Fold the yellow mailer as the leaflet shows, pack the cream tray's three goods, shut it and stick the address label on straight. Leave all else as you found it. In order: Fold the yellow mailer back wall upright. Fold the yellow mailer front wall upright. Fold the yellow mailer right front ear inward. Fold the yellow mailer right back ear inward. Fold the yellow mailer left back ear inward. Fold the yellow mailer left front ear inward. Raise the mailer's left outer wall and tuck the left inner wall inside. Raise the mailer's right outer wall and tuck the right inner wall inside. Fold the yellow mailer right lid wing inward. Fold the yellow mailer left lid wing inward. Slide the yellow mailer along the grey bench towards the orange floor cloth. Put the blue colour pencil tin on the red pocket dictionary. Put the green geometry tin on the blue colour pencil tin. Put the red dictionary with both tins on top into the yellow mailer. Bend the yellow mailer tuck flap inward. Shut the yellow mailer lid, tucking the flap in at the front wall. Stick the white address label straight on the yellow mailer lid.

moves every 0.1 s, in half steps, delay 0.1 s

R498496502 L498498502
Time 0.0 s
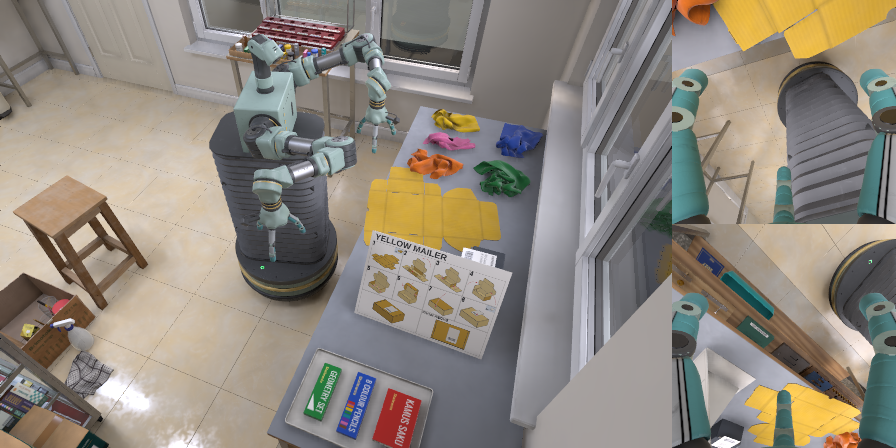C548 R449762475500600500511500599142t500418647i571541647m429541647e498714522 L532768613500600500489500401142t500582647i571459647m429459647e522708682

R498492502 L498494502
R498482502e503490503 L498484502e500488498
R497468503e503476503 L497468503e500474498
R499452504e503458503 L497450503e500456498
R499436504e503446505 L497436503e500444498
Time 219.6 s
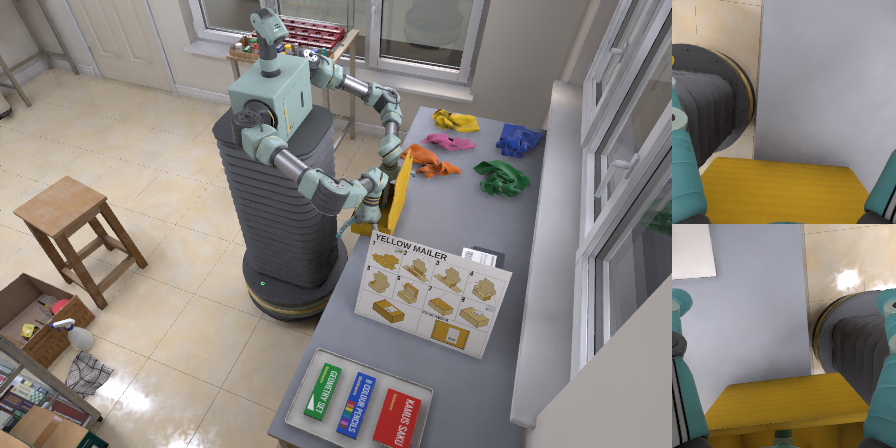C548 R518805510484594468444518581142t500408641i579546641m418546639e491718477 L548814591507596526596486526142t500608627i592447633m395438617e544747645

R503506503488498508500t500510505i490494505m502500501 L493494496517494496500t500487511
R509500516490496506500t500508503i491494503m502499501 L490486488t500488509i494503503m509506511
R511492525t500506501i491495501 L492480482515498497500t500489508i491505507m509506511
R511492525i489494500 L495480485t500489507i489506508m507505508
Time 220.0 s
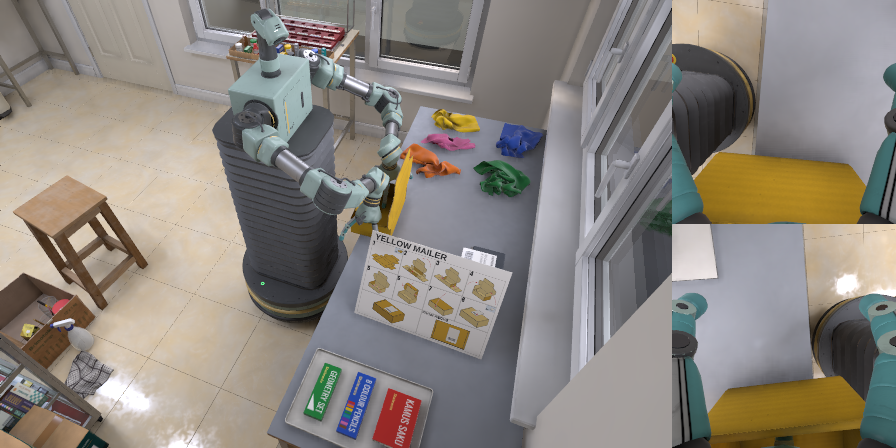C548 R518806509483592465443519580142t500419646i569540646m415549637e493718479 L548813590507596528595485527142t500594639i584452637m398440620e545745643

R509494523498498502500i490494500m501499500 L498484489t500491505i489506508
R508500518500498500500t500502500i490494500 L499488494511500498500t500492503i489506505
R507504514t500503500i490494500m499500500 Lt500494501i489506502
R505508513502496498500t500506500i491495500m498501499 L500492498509502498500i490506501
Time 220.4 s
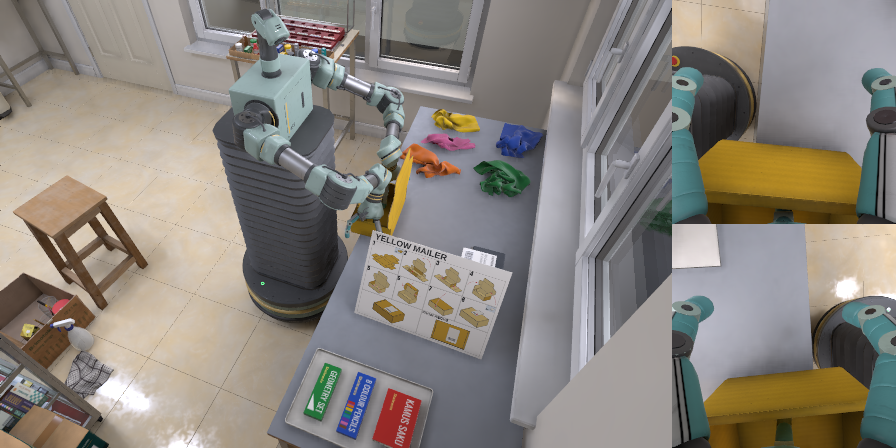C548 R520805513482591464442520579142t500423647i557532647m417548637e496717483 L547810588507595531595484526142t500582646i572458646m404444629e546743639

R506508511t500509500i496498500 L500494500i490506500
R506508511t500508500i497498500 L500494500507502497500i490506500
R506508511500498498500t500507500i498499500 L500494500i491505500
R505508513500498498500t500505500 L500492500t500499500i496502500
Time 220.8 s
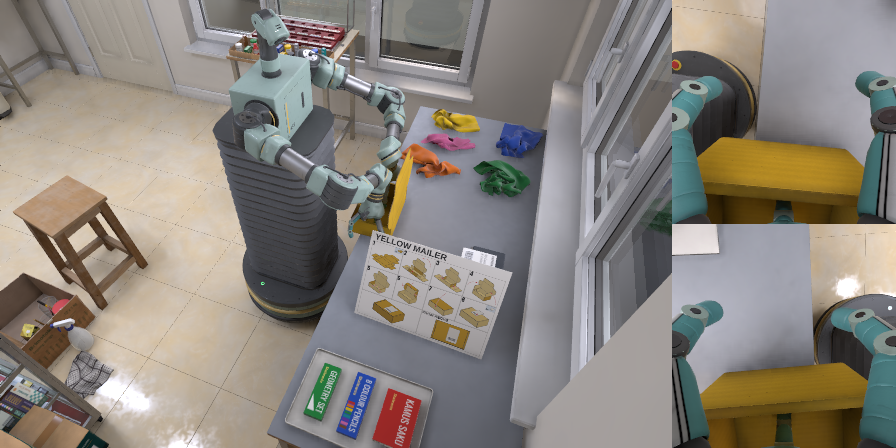C548 R521807515483592464441520578133t500432647i549528647m414550635e497719484 L547809587508594534595483525142t500578647i559466647m405445630e547741637

R505508513502496498500t500504500 L500494500504502499500t500498500i497502500
R505508513t500503500 L500496500504502499500t500498500i499501500
R504508511t500503500 L500500500504502499500t500497500
R504508511500498500500t500503500 L500502500t500497500
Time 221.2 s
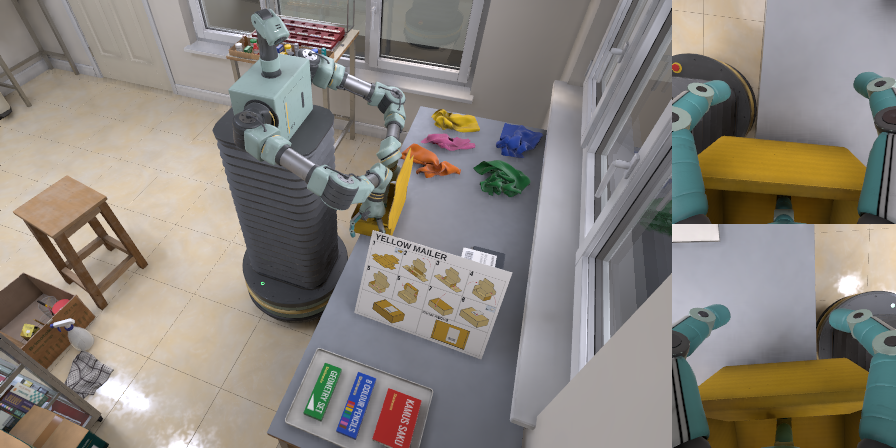C548 R523808517485593466440519577127t500438647i548527647m416549637e497720485 L547808587509593535595482524142t500576647i554469647m406446631e547740635

R504508511t500503500 L500502500504502499500t500492500
R502508509500496502500 L500504502t500492500
R501508504t500502500 L500504502
R500508502498496502500t500502500 L500506502504502499500t500496500
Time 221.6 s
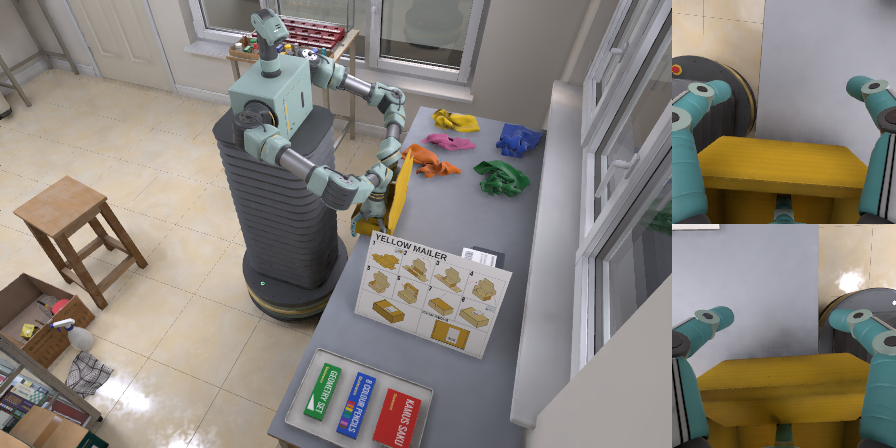C548 R524808518486593467439518577124t500441647i548527647m416549637e497721485 L548808587509593536596482523142t500569647i554469647m406446631e547740635

R498506500498498502500t500502500 L500506502t500497500
R498506500498498502500 L501508504t500497500
R498506500498498502500t500496501i492495500m506497504 Lt500497500
L499508504506500499500
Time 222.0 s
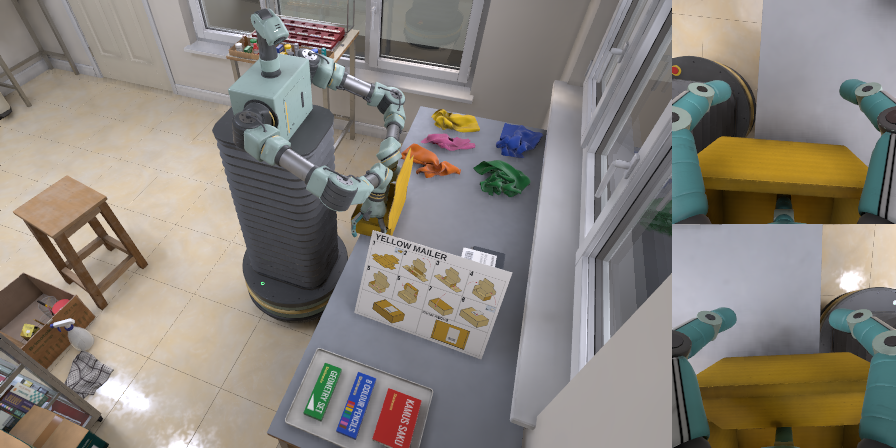C548 R524808518487594468438517576123t500443647i548527647m416548637e497721485 L548809587510593535596482522140t500564647i554469647m406446631e547741635

Ri492496500m506496504 Lt500502500i498501500m500500499
Rt500501500i495498500m507496504 Lt500499502i485508500m509506507
Ri497498500 L497506503t500487502i471517497m520513514
Rt500502500m507496505 Lt500473499i460523490m534520518
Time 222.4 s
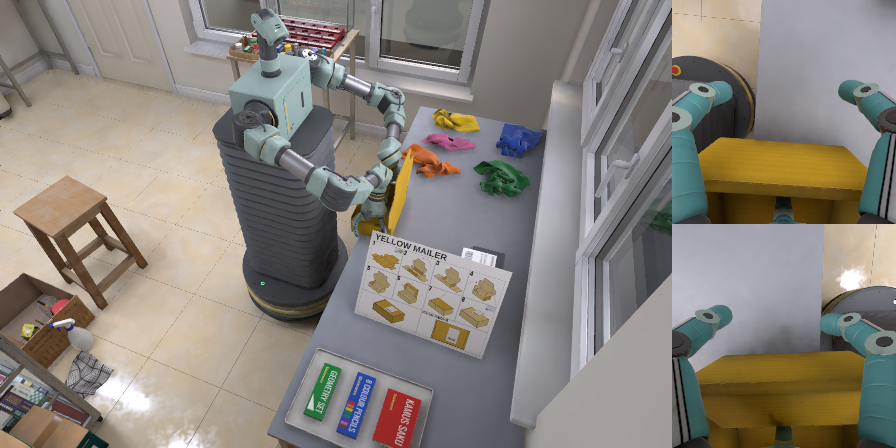C548 R525808519488594469437517576118t500439648i539523647m418547638e497721485 L548809587510593535596482522137t500564647i550471647m407445631e547741635

Rt500502500i498499499 Lt500473497i470517491m537522517
Ri498499499m508495505 Lt500481496i484509495m540524515
Rt500502500m509495506 Lt500487496i498501501m544526512
Rt500502500i499499500 Lt500494498i503498504m541524509
